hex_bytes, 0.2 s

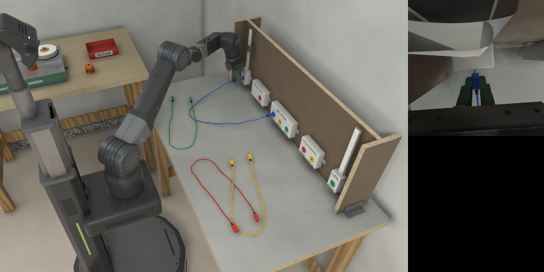R 172 1011 1505, 21 97 9, 37 0 -93, 12. Base. Camera 1902, 0 68 73, 100 0 0

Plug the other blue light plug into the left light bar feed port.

8387FF80C800800800FFF800800800
